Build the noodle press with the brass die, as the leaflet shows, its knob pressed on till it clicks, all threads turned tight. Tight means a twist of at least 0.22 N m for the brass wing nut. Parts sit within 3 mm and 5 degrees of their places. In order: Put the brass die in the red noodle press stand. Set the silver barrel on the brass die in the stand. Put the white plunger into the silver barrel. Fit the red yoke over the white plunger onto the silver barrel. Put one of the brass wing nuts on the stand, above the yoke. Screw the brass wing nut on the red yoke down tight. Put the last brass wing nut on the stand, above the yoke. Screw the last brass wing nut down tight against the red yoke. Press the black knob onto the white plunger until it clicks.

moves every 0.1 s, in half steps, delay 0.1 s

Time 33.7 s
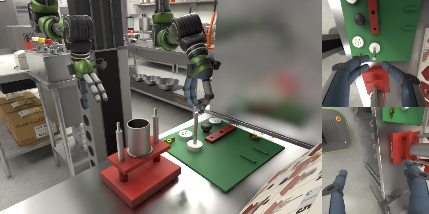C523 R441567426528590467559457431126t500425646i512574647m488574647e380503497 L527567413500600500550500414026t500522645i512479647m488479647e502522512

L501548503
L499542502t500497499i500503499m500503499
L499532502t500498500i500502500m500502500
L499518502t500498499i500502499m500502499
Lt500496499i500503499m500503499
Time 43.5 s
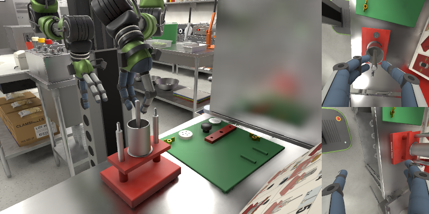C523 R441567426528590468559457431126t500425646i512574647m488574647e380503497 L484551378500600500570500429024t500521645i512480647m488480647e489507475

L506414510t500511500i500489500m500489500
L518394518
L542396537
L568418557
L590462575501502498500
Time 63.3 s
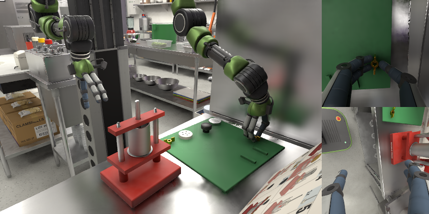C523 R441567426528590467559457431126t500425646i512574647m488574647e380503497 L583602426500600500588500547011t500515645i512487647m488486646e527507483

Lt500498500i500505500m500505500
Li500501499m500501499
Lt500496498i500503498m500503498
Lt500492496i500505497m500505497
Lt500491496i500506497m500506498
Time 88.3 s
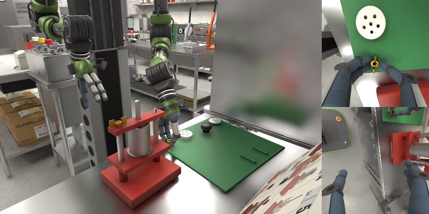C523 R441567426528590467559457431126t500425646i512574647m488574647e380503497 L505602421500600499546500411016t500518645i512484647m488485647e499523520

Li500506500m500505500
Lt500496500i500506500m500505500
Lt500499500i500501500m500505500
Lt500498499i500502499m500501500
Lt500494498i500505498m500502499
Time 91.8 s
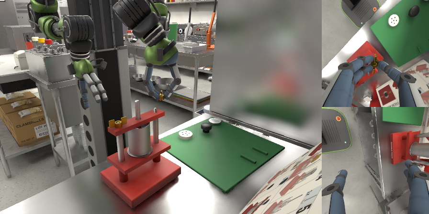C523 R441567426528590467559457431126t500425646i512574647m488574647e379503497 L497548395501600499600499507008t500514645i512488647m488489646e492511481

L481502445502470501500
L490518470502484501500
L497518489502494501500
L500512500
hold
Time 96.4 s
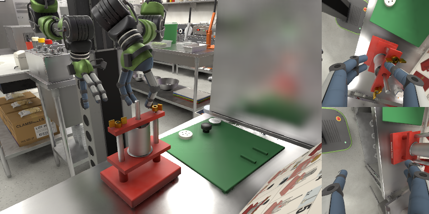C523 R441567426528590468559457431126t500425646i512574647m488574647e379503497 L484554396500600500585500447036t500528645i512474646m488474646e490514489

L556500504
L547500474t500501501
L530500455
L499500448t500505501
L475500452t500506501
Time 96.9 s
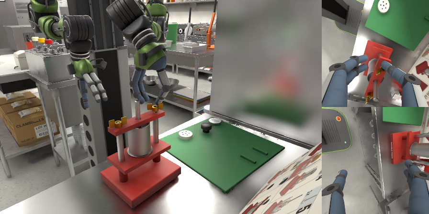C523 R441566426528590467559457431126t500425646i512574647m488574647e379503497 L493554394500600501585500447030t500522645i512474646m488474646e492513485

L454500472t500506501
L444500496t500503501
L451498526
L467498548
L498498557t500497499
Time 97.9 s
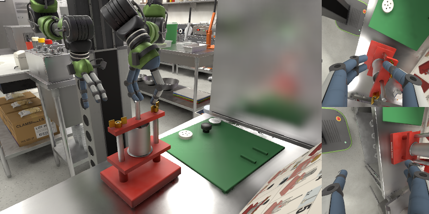C523 R441566426528590467559457431126t500425646i512574647m488574647e379503497 L491554397500600500585500447032t500523644i512474646m488474646e492515489

L506500449t500503501
L481500450t500505501
L458498467t500506501
L446500492t500503501
L451498522
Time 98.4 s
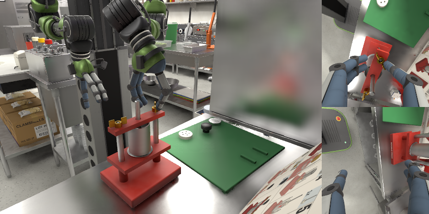C523 R441567426528590468559457431126t500425646i512574647m488574647e380503497 L488555389500600501585500448039t500530646i512474646m488474646e490511482

L464498544
L492498556t500497500
L519500555t500495499
L543500535t500495499
L555502510t500496499
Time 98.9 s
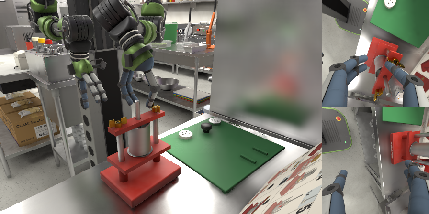C523 R441566426528590467559457431126t500425646i512574647m488574647e379503497 L486554398500600500585500447035t500526645i512474646m488474646e490515490

L550500481t500499500
L536502460
L510500449t500504501
L485500450t500506501
L459500466t500506501
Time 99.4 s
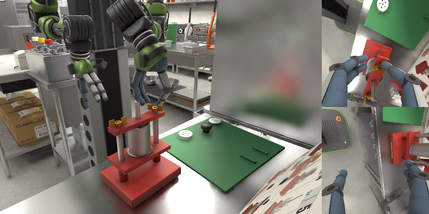C523 R441566426528590467559457431126t500425646i512574647m488574647e380503497 L492555392500600501585500448032t500523645i512474646m488474646e491512484

L446500488t500504501
L448498518
L461498541
L488498554t500497499
L515500555t500495499
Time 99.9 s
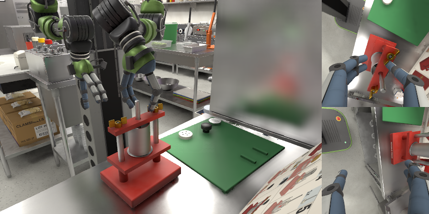C523 R441567426528590468559457431126t500425646i512574647m488574647e379503497 L483555393500600500585500447040t500532646i512474646m488474646e489513486

L541500539t500495499
L554500516t500496499
L552500486
L539502464
L514502451t500503501
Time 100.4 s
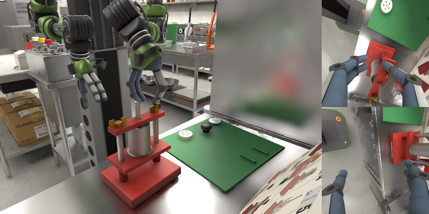C523 R441566426528590467559457431126t500425646i512574647m488574647e379503497 L491555397500600500585500447031t500523644i512474646m488474646e492514488

L491500451t500505502
L478498464t500506502
L477500479
L484498492t500502500
hold
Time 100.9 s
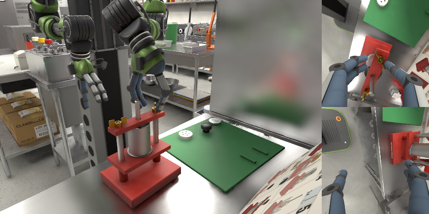C523 R441567426528590468559457431126t500425646i512574647m488574647e380503497 L490555389500600501585500448038t500530646i512474646m488474646e490511482

L495498502t500498500
hold
Lt500496499
Lt500495499
Lt500495499
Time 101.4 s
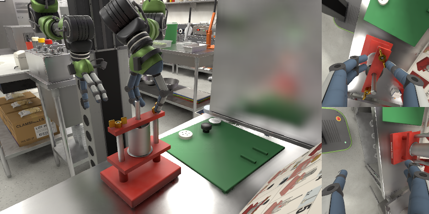C523 R441567426528590467559457431126t500425646i512574647m488574647e380503497 L489555389500600501585500448039t500530646i512474646m488474646e490511482

Lt500495499
Lt500494499
hold
Lt500494499
hold
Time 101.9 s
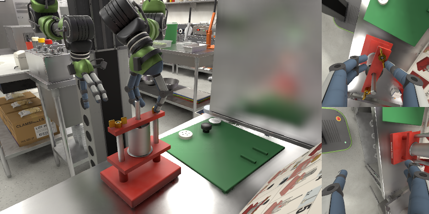C523 R441567426528590468559457431126t500425646i512574647m488574647e380503497 L489555389500600501585500448037t500528646i512474646m488474646e490511482

L502498501500498500500
L512498499500490500500
L521500499500482500500t500495499
L528502503498474499500t500496499
L527506509498474499500i500501500
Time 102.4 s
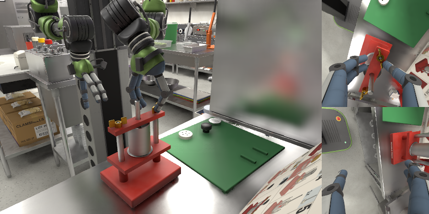C523 R441567426528590468559457431126t500425646i512574647m488574647e379503497 L491555388500600501589500454032t500524645i512474646m488474646e491510480

L521508515498476499500t500494498i500506499m500505499
L513506518500482500500t500500501i500501500m500500501
Lt500494499i500505499m500505499
L503500508t500504502i500500501m500500501
Lt500504501
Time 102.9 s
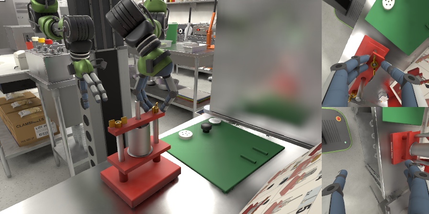C523 R441567426528590468559457431126t500425646i512574647m488574647e380503497 L495557390500600500594500467024t500519645i512478646m488478646e492511481

Lt500497501i500504501m500503501
Lt500495500i500505500m500504500
Li500506500m500505500
Lt500501500i500506500m500505500
Li500506500m500505500
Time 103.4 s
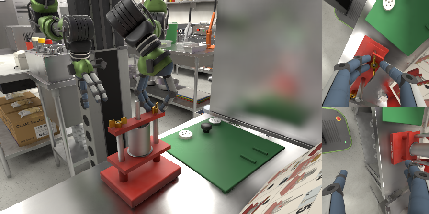C523 R441567426528590468559457431126t500425646i512574647m488574647e380503497 L495557390500600500594500467018t500518645i512483647m488481647e492511481

Li500506500m500505500
Li500501499m500505500
Lm500505500
Lt500494498i500508497m500504498
Lt500479491i500519493m500516493
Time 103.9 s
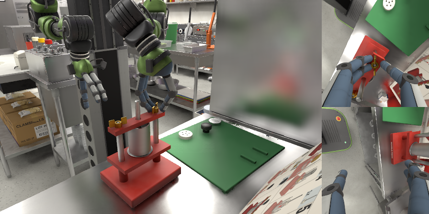C523 R441567426528590467559457431126t500425646i512574647m488574647e380503497 L495557391500600500594500467015t500519645i512487646m488486647e492511481

Lt500467481i500528486m500526486
Lt500467478i500529483m500529483
Li500528484m500530483
Lt500470480
Lt500470481
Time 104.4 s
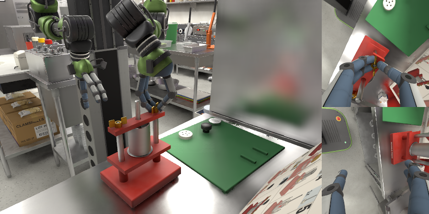C523 R441567426528590468559457431126t500425646i512574647m488574647e380503497 L495557391500600500594500467005t500512642i512492645m488488646e492511481

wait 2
L502498501500514500500
L502498501500528500500
L502498501498540499500
L502498501498542499500
L502498501498542499500
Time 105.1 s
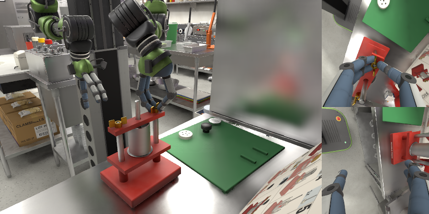C523 R441567426528590468559457431126t500425646i512574647m488574647e380503497 L495557390500600500586500450005t500512642i512492645m488488646e493512484

L503498499500542500500
L502498501500542500500
L503498499500542500500
L500498500498542499500
L500498500498542499500
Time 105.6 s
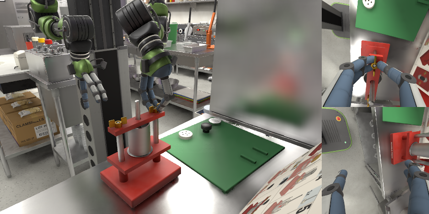C523 R441567426528590467559457431126t500425646i512574647m488574647e380503497 L495557390500600501567500426005t500512642i512492645m488488646e494514488

L500498500497544501500
L501498498499544502500i500529483
L501498498500544500500
L501498498500540500500
L500498500498534499500
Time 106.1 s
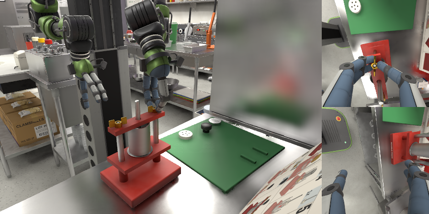C523 R441566426528590467559457431126t500425646i512574647m488574647e380503497 L495557390500600501541501409005t500512642i512491646m488488646e496515490

L499500502500492500500
hold
hold
Lt500471482i500529482
hold
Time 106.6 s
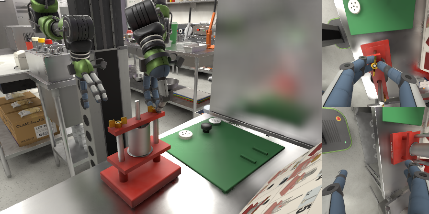C523 R441567426528590467559457431126t500425646i512574647m488574647e380503497 L495557390500600501545501411005t500512642i512492645m488488646e496515490

Lt500480490i500520490m500521490
Lt500495498i500505498m500505498
Lt500501500i500499500m500499500
Lt500502500i500498500m500498500
Lt500503500i500497500m500497500
L501500503t500505500i500494500m500494500
Lt500510501i500487500m500492500
Lt500507502i500490500m500492500
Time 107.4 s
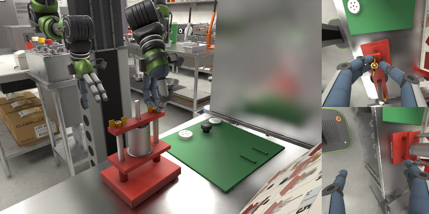C523 R441567426528590468559457431126t500425646i512574647m488574647e380503497 L495557390500600501545501411020t500520643i512484646m488481646e496515490

hold
Lm500498500
Lt500500501i500499501
hold
Lm500501500
hold
Li500499500
hold
L501494503
L501474503i500498501
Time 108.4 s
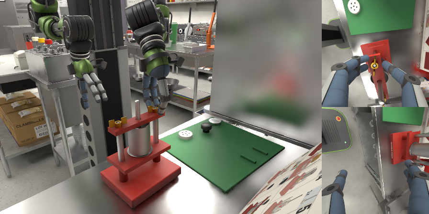C523 R441567426528590468559457431126t500425646i512574647m488574647e380503497 L495557390500600501545501411029t500524646i512477646m488477646e496515490

L504454506t500506500i500493501m500494501
L514442516t500513500i500487500m500487500
L531450536500498500500
L554476561500494500500
L573506582500490500500m500497500
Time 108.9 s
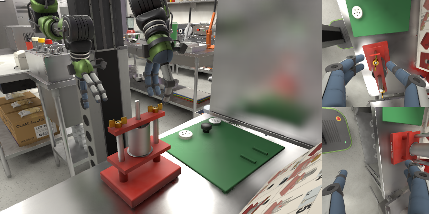C523 R441567426528590468559457431126t500425646i512574647m488574647e380503497 L501548396500600500546500411054t500536646i512465647m488465646e497517493

L581534593500488500500i500499500
L582550595500488500500
L581560593500488500500
L578566589500488500500
L575570586500488500500
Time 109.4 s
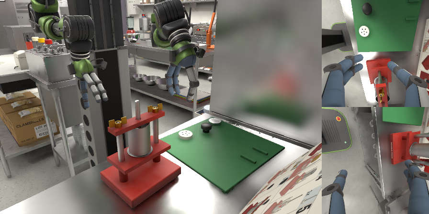C523 R441566426528590467559457431126t500425646i512574647m488574647e380503497 L518558414499600500554500416055t500536646i512464647m488464646e501522513

L574572585500488500500
L574574585498488499500
L573576582499488497500
L571578581499488497500
L566578574501488498500
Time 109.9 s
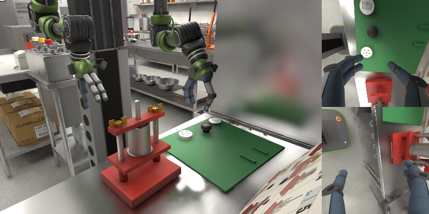C523 R441566426528590467559457431126t500425646i512574647m488574647e380503497 L535576434500600500562500421055t500536646i512464647m488464646e499523529

L555572564
L539560547500494500500
L524544528
L512530515
hold
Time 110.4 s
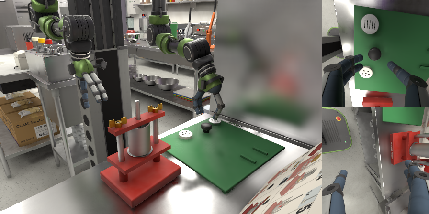C523 R441566426528590467559457431126t500425646i512574647m488574647e380503497 L542587442499600500564500423055t500536646i512464647m488464646e497523534

L501506503
hold
hold
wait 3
L499500497
hold
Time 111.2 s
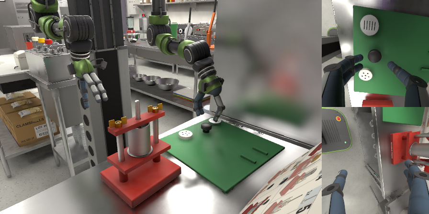C523 R441566426528590467559457431126t500425646i512574647m488574647e380503497 L542588442500600500564500423055t500536646i512464647m488464646e497523534

hold
hold
L499514502
L499528502
L498544504
L499548502
